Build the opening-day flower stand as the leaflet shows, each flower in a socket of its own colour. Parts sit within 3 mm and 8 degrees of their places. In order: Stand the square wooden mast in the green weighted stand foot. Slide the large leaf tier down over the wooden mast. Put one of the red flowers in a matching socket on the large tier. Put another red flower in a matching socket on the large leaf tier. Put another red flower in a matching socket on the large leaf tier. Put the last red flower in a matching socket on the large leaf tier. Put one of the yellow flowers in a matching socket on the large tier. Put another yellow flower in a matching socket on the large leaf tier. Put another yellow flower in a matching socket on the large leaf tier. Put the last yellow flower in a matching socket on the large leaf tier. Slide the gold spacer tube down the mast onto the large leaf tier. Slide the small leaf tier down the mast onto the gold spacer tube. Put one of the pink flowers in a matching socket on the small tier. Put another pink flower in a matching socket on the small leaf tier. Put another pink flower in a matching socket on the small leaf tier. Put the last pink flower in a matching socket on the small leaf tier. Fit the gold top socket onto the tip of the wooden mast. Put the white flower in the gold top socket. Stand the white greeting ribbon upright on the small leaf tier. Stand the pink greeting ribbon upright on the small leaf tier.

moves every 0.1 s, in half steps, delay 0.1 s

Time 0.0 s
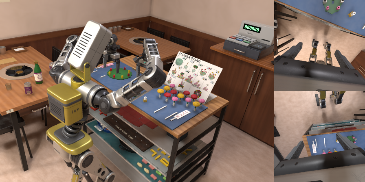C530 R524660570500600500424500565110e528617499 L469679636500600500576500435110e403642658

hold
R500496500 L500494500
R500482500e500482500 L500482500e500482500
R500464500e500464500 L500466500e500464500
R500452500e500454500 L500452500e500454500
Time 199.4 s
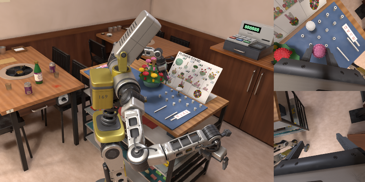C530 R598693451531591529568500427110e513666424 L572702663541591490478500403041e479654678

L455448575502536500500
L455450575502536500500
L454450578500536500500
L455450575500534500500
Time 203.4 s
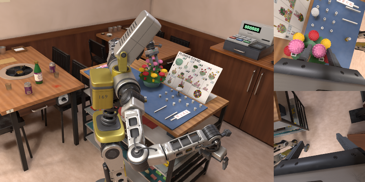C530 R598693451531591529568500427110e513666424 L552693697532591472431502428051e471650678

L500490500
L500478500
L500456500
L499442496
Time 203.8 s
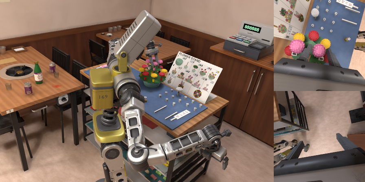C530 R598693451531591529568500427110e513666424 L551690697532591472431502428051e471650678

L497442484498504500500
L491456469496508499500
L484488448495510497500
L479518431493512495483
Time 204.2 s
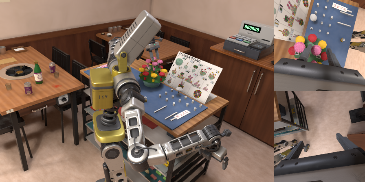C530 R598693451531591529568500427110e513666424 L551679694532590470429502429051e472649678

L476540417491516496500
L474550410491518496500
L471554408490518494500e450488488
L471554406490518494500e457492489
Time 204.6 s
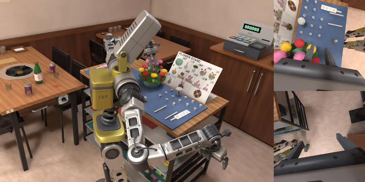C530 R598693451531591529568500427110e513666424 L546686677531587462422500437034e461646676

L473552406490518494500e465494489
L473554408490518494500
L472560412490518494500
L474564418491518496500
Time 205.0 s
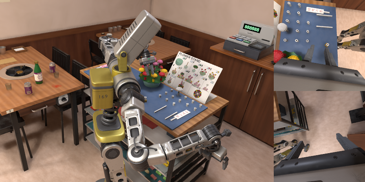C530 R598693451531591529568500427110e513666424 L540697658529583453414500448034e453645674

L478574429493514495500
L484584444493512497500
L488582466496508499500
L494572483498504498500
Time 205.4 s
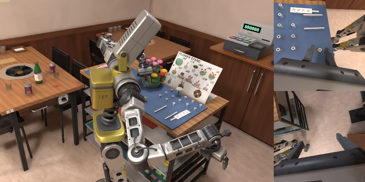C530 R597693451531591529568500427110e513666424 L535713642526580445409500458034e453645674

L496550493
L497530497
L500514500
hold
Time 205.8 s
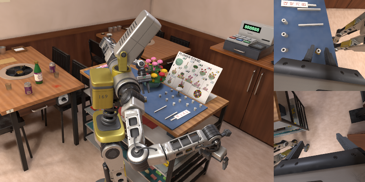C530 R598693451531591529568500427110e513666424 L534724640525579444409501459034e457647675

hold
hold
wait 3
L498510498
L498522498
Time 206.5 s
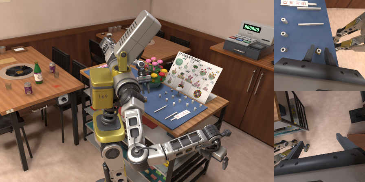C530 R598693451531591529568500427110e513666424 L534725640525579444409501459034e457647675

L498538498
L498546498
L498540498
L500526500
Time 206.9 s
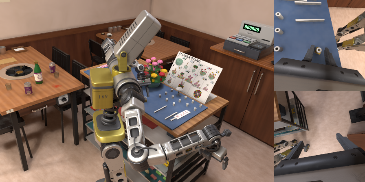C530 R598693451531591529568500427110e513666424 L534733639525579444409500459034e460649676

L500512500
hold
hold
L500500500500500502475
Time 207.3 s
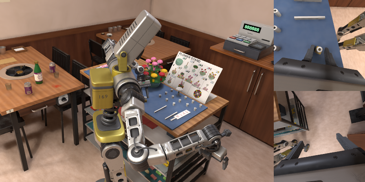C530 R598693451531591529568500427110e513666424 L534736639525579444409500459034e462650677

hold
hold
hold
L500498500500502498492
L500490500
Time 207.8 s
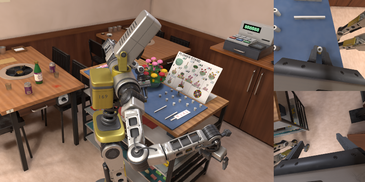C530 R598693451531591529568500427110e513666424 L534736639525579444409500459016e462650677

L500478502500500500500
L500460502
L500442502500498500500
L502422508
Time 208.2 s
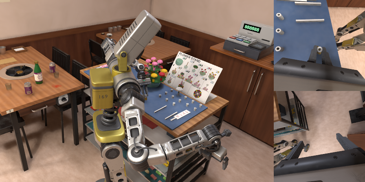C530 R598693451531591529568500427110e513666424 L534729640525579444408500460016e460648676

L505408515498496500500
L508404525498492500500
L510404535500490500500e471494488
L512408546500488500500
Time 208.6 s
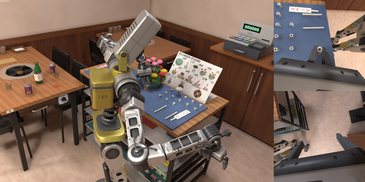C530 R598693451531591529568500427110e513666424 L535710644527579445410500456016e452644674

L515414556500486500500
L517422566498482500500
L519428576498480500500
L522438581500478500500
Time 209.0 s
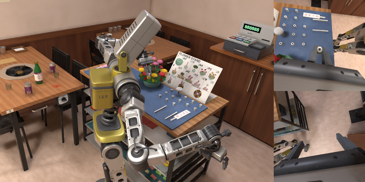C530 R598693451531591529568500427110e513666424 L538692657533579449416500445016e449643672

L523446587500476500500
L524450591500476500500
L523452593500476500500
L523456593502474500500
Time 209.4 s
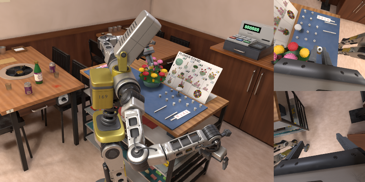C530 R598693451531591529568500427110e513666424 L543680675542579455427499432016e452644674

L523456593502474500500
L523456593500474500500
L523458593500474500500
L521472584502476500500
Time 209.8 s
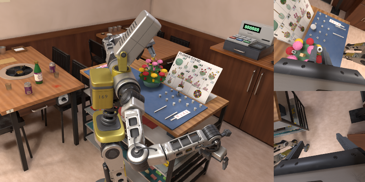C530 R598693451531591529568500427110e513666424 L547671695549579463441499419016e461646676

L518490570502480500500
L513516550502486500500
L509538531502492500500
L503540514
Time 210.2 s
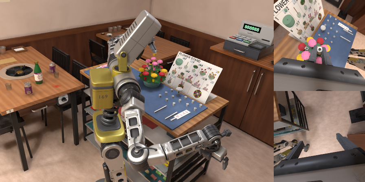C530 R598693451531591529568500427110e513666424 L551671708554579470451500413016e470648678

L499526504
L500514500
hold
hold
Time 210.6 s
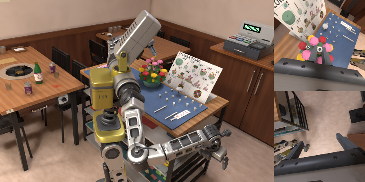C530 R597693451531591529568500427110e513666424 L551676710554579471452500412016e469649678

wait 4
L500502500
L500504500498498502500
L500508500
L500508500
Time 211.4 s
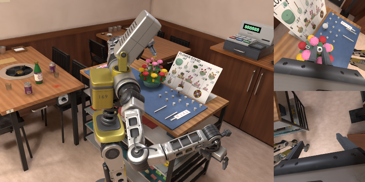C530 R598693451531591529568500427110e513666424 L551676710554579471453499412016e470649678

L500508500
L500508500
L500510500
L500512500
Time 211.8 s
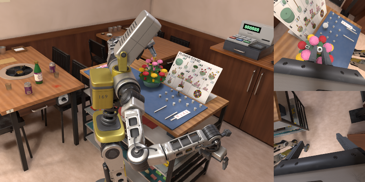C530 R598693451531591529568500427110e513666424 L551678710553579471453499412016e469649678

L500514500
L498516500
L498514500
L498512500
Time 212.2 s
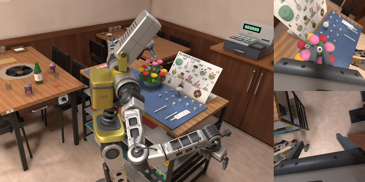C530 R598693451531591529568500427110e513666424 L551681710554579471453499412016e469649678

hold
hold
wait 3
L500502500500500500510
hold
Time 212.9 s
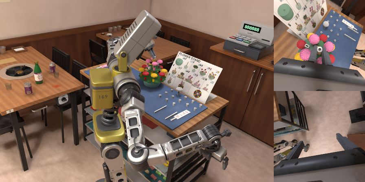C530 R598693451531591529568500427110e513666424 L551682710554579471453499412016e468649678

L500500500
hold
L502494500
L500484500
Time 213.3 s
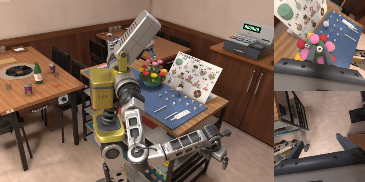C530 R598693451531591529568500427110e513666424 L551682710554579471453499412026e468649678

L502472498
L503460497
L514468491500496502500
L530490479501492504500
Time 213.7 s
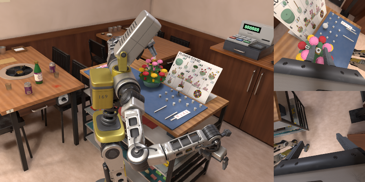C530 R598693451531591529568500427110e513666424 L551676709554579471453500412026e469649678

L549514464501488506500
L564532455502486508500
L572542447502482508536
L575544442504480507500
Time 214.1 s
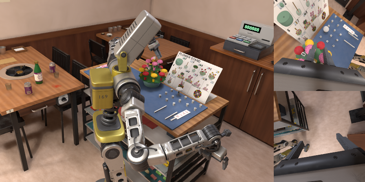C530 R598693451531591529568500427110e513666424 L564681700552583478464498407038e474650678

L577544442504480509500e544510503
L579544441502482510500e557510500
L580542443502482508500
L578544444502480508500
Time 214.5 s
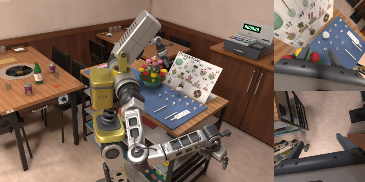C530 R598693451531591529568500427110e513666424 L579689689549586486475498403062e481652678

L575546442504480509500
L576550444504480509500
L569560450504482507500
L556576459501486506500
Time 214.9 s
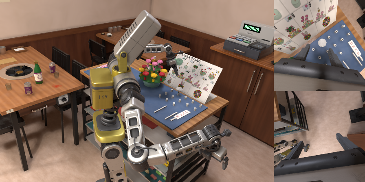C530 R598693451531591529568500427110e513666424 L595699677545589495490499401062e497656676

L539582471501490504500
L523578483500494502500
L510562492
L503542495500498500500
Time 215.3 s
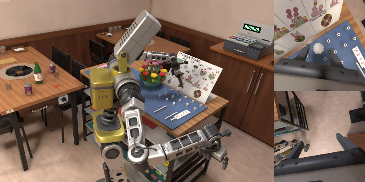C530 R598693451531591529568500427110e513666424 L603717671542591498496500400062e508664671

L500522500
L500508500
hold
hold
